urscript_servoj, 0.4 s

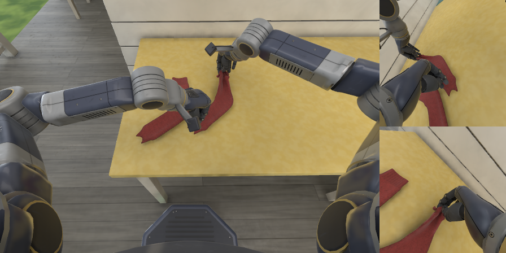R joints 33 87 -91 80 61 -58 45, 629 -125 858, 3 1 -100, 99 17 3, 0, tips 12 55 117, 23 53 124, 4 61 127, -12 51 121, -28 54 109. L joints 30 75 -86 114 57 -66 34, 411 -25 858, 2 -3 -100, -64 77 -3, 0, tips 14 -65 115, 22 -47 124, 4 -43 122, -13 -50 121, -27 -51 109. Torso joints 466. Base. Head 0 58. Camera 103 0 1312, 53 0 -85, 0 -100 0
servoj([0.5821, 1.5201, -1.5905, 1.3917, 1.0703, -1.0206, 0.7811]) # right
rq_move(255) # right
set_thumb([0.012, 0.055, 0.117]) # right
set_index([0.023, 0.053, 0.124]) # right
set_middle([0.004, 0.061, 0.127]) # right
set_ring([-0.012, 0.051, 0.121]) # right
set_little([-0.028, 0.054, 0.109]) # right
servoj([0.5271, 1.3175, -1.5003, 1.9831, 0.9967, -1.1539, 0.5979]) # left
rq_move(255) # left
set_thumb([0.014, -0.065, 0.115]) # left
set_index([0.022, -0.047, 0.124]) # left
set_middle([0.004, -0.043, 0.122]) # left
set_ring([-0.013, -0.050, 0.121]) # left
set_little([-0.027, -0.051, 0.109]) # left
set_torso([0.466])
set_base([0.000, 0.000, 0.0000])
set_head([0.0000, 1.0117])

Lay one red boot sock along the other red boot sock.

servoj([0.5704, 1.5583, -1.5665, 1.4008, 1.1048, -1.0497, 0.7720]) # right
set_thumb([0.020, 0.077, 0.103]) # right
set_index([0.019, 0.034, 0.114]) # right
set_middle([0.005, 0.045, 0.119]) # right
set_little([-0.028, 0.053, 0.109]) # right
servoj([0.5385, 1.3574, -1.4450, 2.0063, 1.0519, -1.1990, 0.6055]) # left
set_thumb([0.012, -0.042, 0.126]) # left
set_index([0.024, -0.051, 0.123]) # left
set_middle([0.003, -0.052, 0.125]) # left
set_ring([-0.013, -0.051, 0.122]) # left
set_little([-0.027, -0.053, 0.109]) # left
set_head([-0.0022, 1.0112])
